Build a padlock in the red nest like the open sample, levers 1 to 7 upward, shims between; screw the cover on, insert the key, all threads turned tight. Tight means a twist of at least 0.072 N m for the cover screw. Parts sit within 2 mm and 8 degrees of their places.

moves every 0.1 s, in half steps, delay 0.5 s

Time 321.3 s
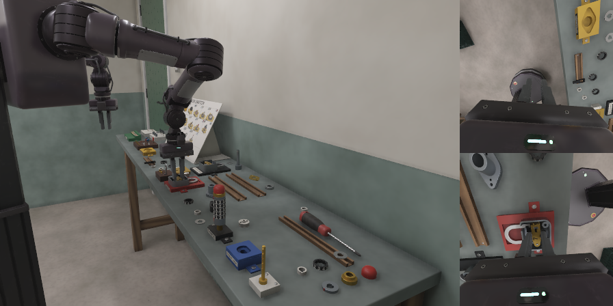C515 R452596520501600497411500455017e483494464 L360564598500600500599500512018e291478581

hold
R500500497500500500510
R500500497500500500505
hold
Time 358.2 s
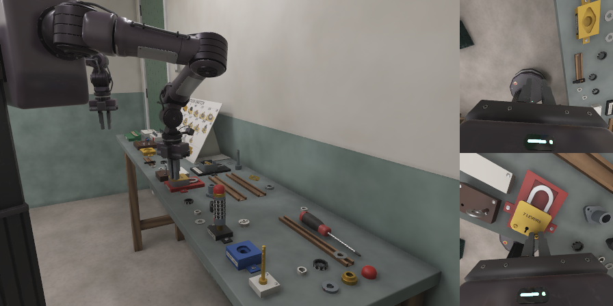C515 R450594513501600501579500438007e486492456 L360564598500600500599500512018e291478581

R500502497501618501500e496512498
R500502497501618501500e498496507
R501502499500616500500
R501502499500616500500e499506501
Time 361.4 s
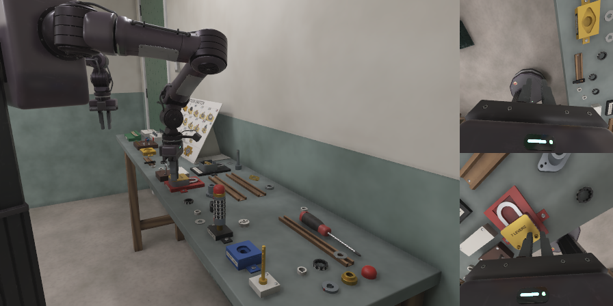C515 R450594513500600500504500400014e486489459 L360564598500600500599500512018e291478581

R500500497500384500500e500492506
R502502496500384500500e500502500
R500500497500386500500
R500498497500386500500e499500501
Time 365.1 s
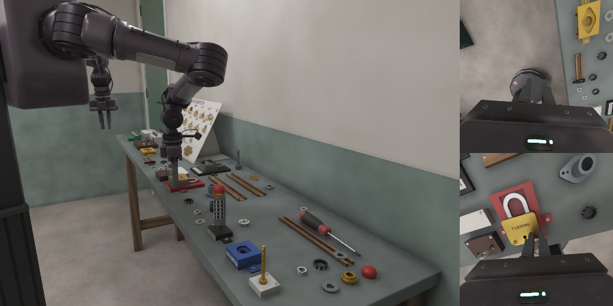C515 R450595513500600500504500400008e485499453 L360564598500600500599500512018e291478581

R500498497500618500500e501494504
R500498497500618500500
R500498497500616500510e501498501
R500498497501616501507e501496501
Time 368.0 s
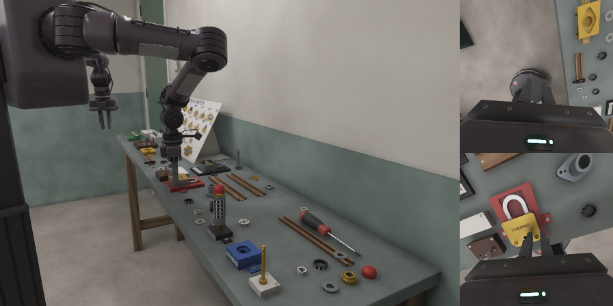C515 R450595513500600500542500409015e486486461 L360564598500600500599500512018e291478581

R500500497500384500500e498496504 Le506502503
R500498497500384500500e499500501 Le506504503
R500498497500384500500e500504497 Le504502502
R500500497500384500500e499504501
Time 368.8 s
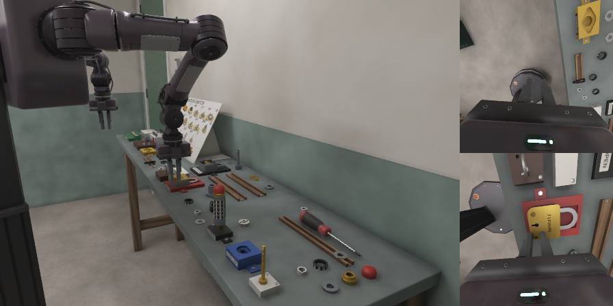C515 R450594513500600500586500552015e485481464 L360564598500600500599500512018e291478581

R500500497500434500500
hold
R500500497500496500500
hold
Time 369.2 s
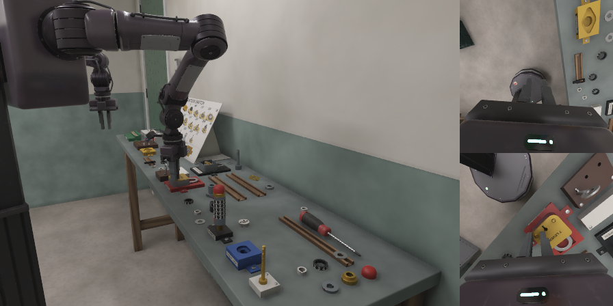C515 R450595513500600500502500600015e485479466 L360564598500600500599500512018e291479581

hold
hold
hold
R500498497501550501500
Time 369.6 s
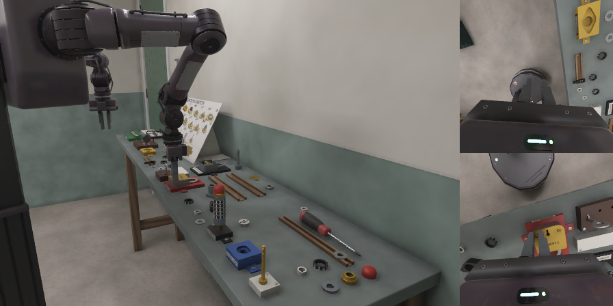C515 R450595513500600500473500596008e484477467 L360564598500600500599500512018e291479581

R500498497501600501500
R500498497500616500500
R500498497501616499500
R500498497501616499500e503524486
R500498497501616501500
R501498499501618501500
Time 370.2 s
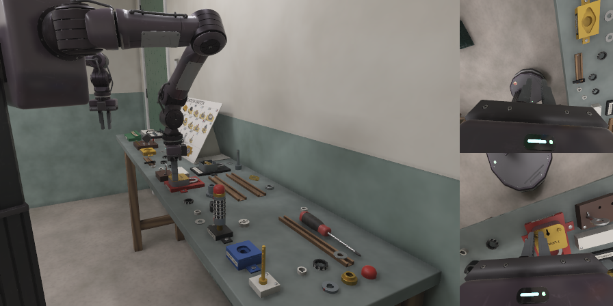C515 R450595513500600500487500599008e484478466 L360564598500600500599500512018e291479581

R501498499500618500500
R501498499500616500500
R500500497501616499500e499520490
R500500497501616499500
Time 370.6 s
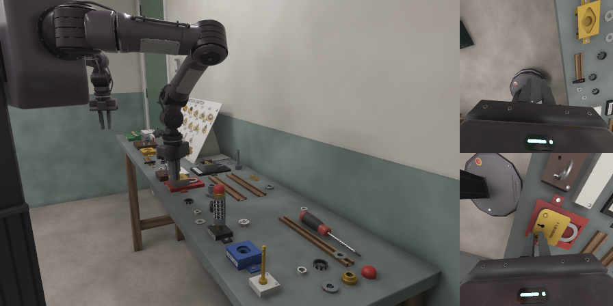C515 R450595513500600500576500565008e486486461 L360564598500600500599500512018e291479580

R501498499500616500500
R501498499500618500500
R501498499500618500500
R501498499500616500500e499516493
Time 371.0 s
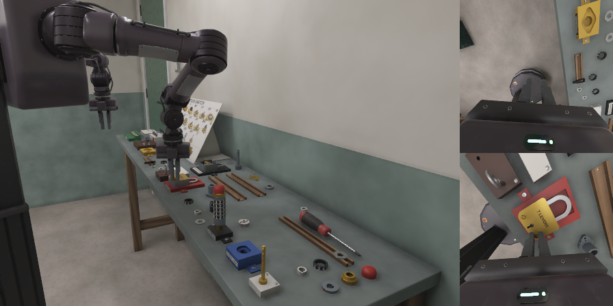C515 R450595513500600500600500491008e486491458 L360564598500600500599500512018e291479580

R500498497501616499500
R500498497501616499500
R500498497501616501500
R501498499501616501500e499500501
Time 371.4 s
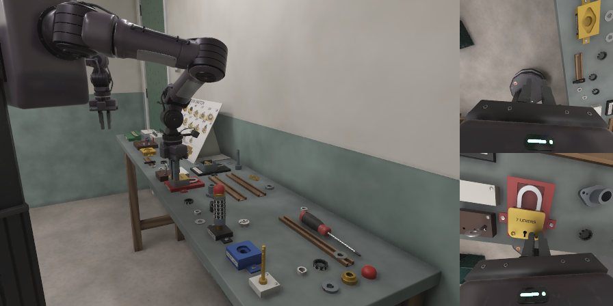C515 R450595513500600500546500411008e485497455 L360564598500600500599500512018e291478581

R500498497500616500500
R501498499500616500500e499504501
R500498497500618500500e501494504
R500498497500618500500
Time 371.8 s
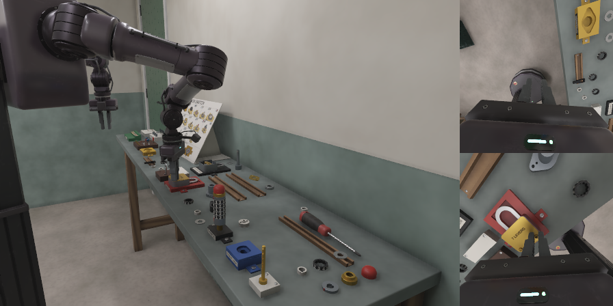C515 R450595513500600500470500405008e485500453 L360564598500600500599500512018e291479581

R500498497500616500510e501494504
R500498497500616500507
R500498497500608500500e497508500
R500498497501568499500
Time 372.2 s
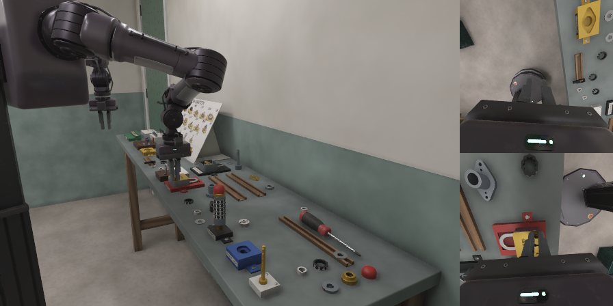C515 R450595513500600500407500463008e484501452 L360564598500600500599500512018e291479581

hold
R500500497500504500500
hold
hold
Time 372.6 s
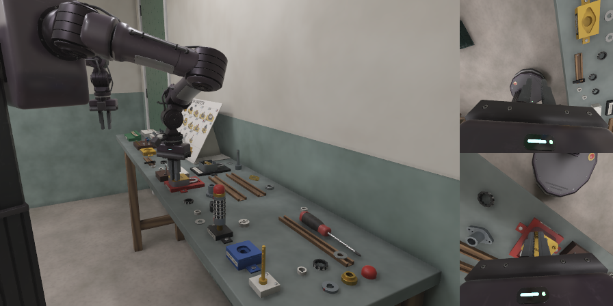C515 R450595513500600500413500549013e484501453 L360564598500600500599500512018e291479581

hold
R499498496500450500500
R499498496500400500500e504480510
R500500497500384500500
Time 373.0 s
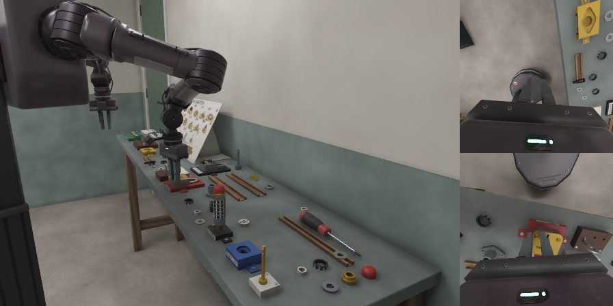C515 R450595513501600500432500573015e484502452 L360564598500600500599500512018e291479581

R501500499500384500500
R500498497500384500500e504478513
R500498497500382500500
R501498499500382500500
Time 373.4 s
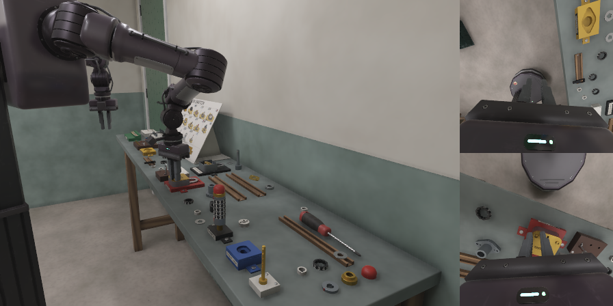C515 R450595513500600500410500544015e485500453 L360564598500600500599500512018e291479581

R500500497500384500500e501476516
R499500499500384500500
R499498499500384500500
R500498497500384500500
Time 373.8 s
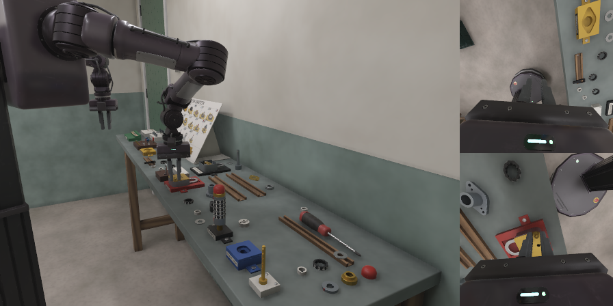C515 R450595513500600500405500467015e485497454 L360564598500600500599500512018e291479581

R501498499501384499500e500472517
R500500497500384500500
R500498497500382500500
R499498499500382500500
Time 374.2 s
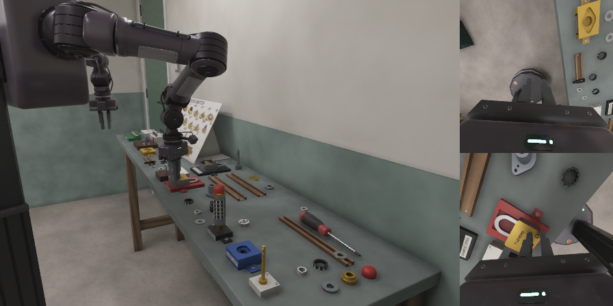C515 R450595513500600500466500406015e486492457 L360564598500600500599500512018e291478581

R499498499500384500500e497472520
R500500497500384500500e497482514
R500500497500384500500
R500500494500384500500e501502499 Le507500504
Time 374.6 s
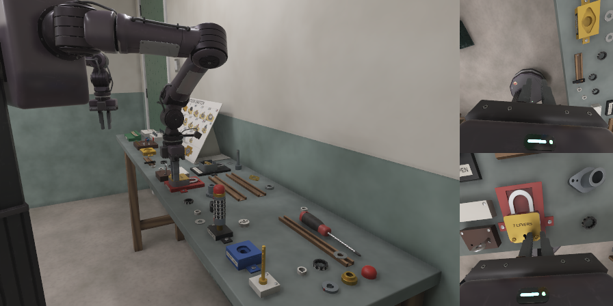C515 R450595513500600500552500415015e486486461 L360564598500600500599500512018e291478581

R500498497500382500500e502506496
R500500497500384500500e503502497
R500500497500384500500e498498504
R500500497500384500500e499500501
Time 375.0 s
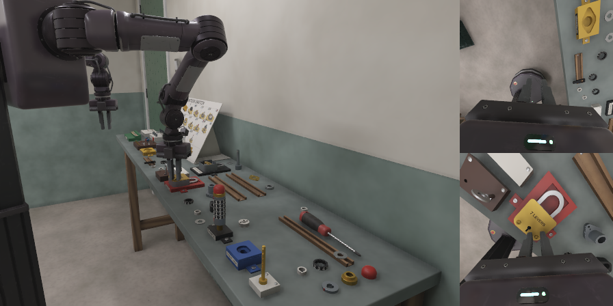C515 R450595513500600500599500487015e485481464 L360564598500600500599500512018e291479581

R499498499500384500500
R500500497500382500500
R500500497500390500485
R500498497500434500500
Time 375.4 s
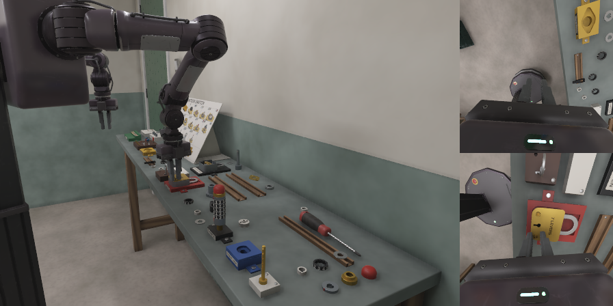C515 R450595513500600500572500569015e485481464 L360564597500600500599500512018e291478581

R500498497500478500500
hold
hold
hold
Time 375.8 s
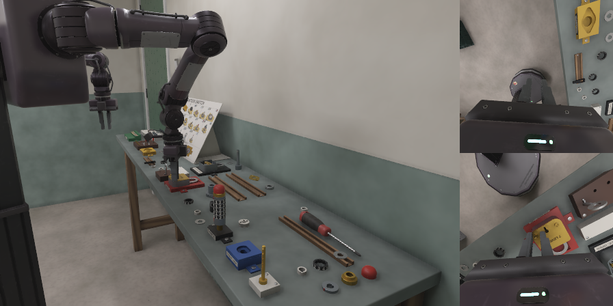C515 R450595513500600500482500598015e484477467 L360564598500600500599500512018e291478581

hold
hold
R499500499500550500500
R499500499500598500500
R499500499501614501500
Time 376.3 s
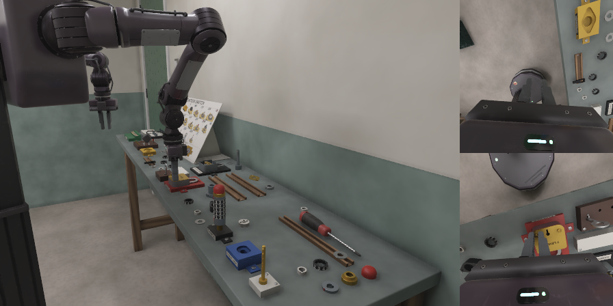C515 R450595513500600500473500596008e484476467 L360564598500600500599500512018e291478581

R499500499503618500500
R500500500503618500500
R500500500501616501500e502524487
R500500500501616501500
R500498500500618500500
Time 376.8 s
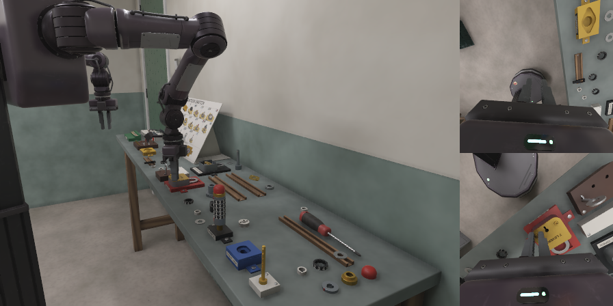C515 R450595513500600499520501598008e484479466 L360564598500600500599500512018e291478581

R500498500501618499500
R501500499501616499500
R503498500503616500500
R503498500500616500500e499520490
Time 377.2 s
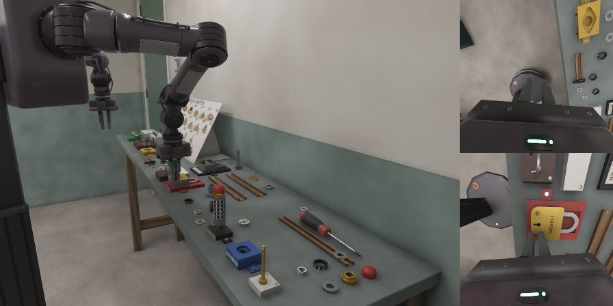C515 R450595513500600500593500536008e486487460 L360564597500600500599500512018e291479581

R503498500500618500500
R503500500501618499500
R503500500501616499500e497518491
R504498499501616499500
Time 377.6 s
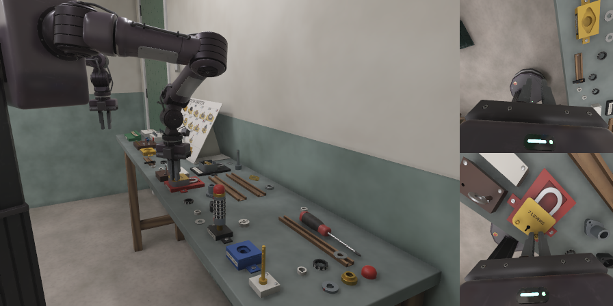C515 R450595513500600500591500459008e486492458 L360564598500600500599500512018e291478581

R504498499501618499500
R503498497500618500500
R503498497500616500500e499506499
R503498497501616499500e501494504
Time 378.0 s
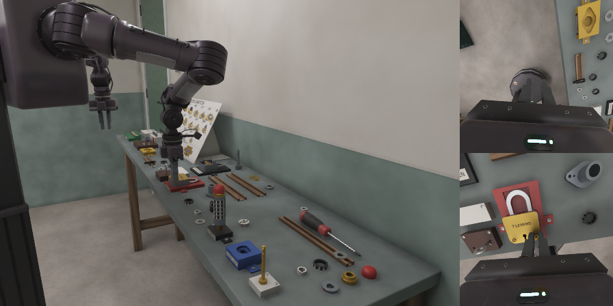C515 R450595513500600500525500403008e485497455 L360564598500600500599500512018e291478581

R501498499501616499500
R501498499500618500500e501494504
R501498499500618500500
R501498499500616500510
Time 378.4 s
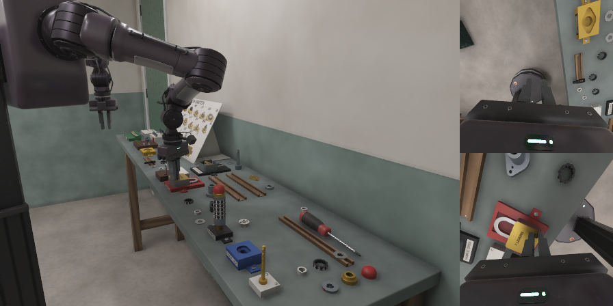C515 R450595513500600500440500420008e484501452 L360564598500600500599500512018e291478581

R501498499501616499507e496516493
R500498497501610499500
R500498497500568500500
hold
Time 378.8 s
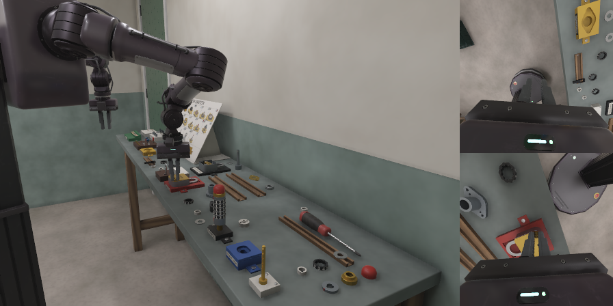C515 R450595513500600500400500496008e485501453 L360564598500600500599500512018e291478581

hold
hold
hold
hold
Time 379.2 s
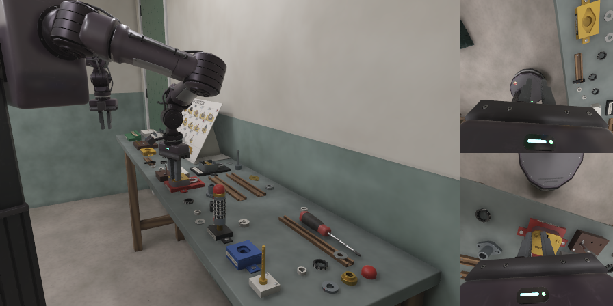C515 R450595513500600500429500570015e484504451 L360564598500600500599500512018e291478581

R500500497500452500500
R499500499500402500500e509466519
R499498499500384500500e511456523
R500498497500384500500
R499500499500384500500
R499500496500384500500e502478514
